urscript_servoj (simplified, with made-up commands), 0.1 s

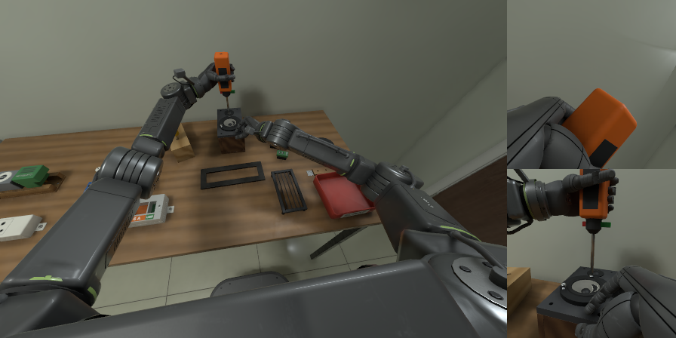R joints 53 36 -62 102 27 -41 85, 604 -26 108, 24 66 -72, 97 -8 25, 5, tips 12 27 104, 13 53 105, 5 37 63, -8 34 56, -18 33 50. L joints 69 2 -31 30 128 -51 -10, 711 -35 277, -20 -98 6, -96 18 -21, 26, tips 20 -3 104, 17 -44 99, 4 -38 93, -9 -37 92, -24 -44 91. Torso joints 661. Base. Camera 124 -12 523, 60 -9 -80, -15 -99 0
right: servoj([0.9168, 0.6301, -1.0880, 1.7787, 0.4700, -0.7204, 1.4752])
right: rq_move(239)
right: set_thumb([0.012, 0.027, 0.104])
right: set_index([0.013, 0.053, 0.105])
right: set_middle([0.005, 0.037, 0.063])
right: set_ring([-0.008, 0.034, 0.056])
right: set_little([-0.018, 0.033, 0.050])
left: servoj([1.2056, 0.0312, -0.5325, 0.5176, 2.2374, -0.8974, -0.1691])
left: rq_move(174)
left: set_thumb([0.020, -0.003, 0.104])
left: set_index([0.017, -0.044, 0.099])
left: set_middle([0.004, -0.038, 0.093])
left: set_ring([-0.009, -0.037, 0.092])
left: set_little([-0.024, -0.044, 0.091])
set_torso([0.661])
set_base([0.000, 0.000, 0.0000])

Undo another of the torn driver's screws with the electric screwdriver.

right: servoj([0.9190, 0.6255, -1.0938, 1.7628, 0.4803, -0.7188, 1.4696])
right: rq_move(240)
right: set_index([0.011, 0.052, 0.105])
left: servoj([1.2181, 0.0184, -0.5265, 0.4676, 2.2409, -0.9147, -0.1919])
left: rq_move(222)
left: set_thumb([0.013, -0.010, 0.105])
left: set_index([0.017, -0.029, 0.091])
left: set_middle([0.006, -0.029, 0.082])
left: set_ring([-0.008, -0.026, 0.081])
left: set_little([-0.017, -0.034, 0.085])
set_torso([0.660])
set_base([0.000, 0.000, -0.0001])
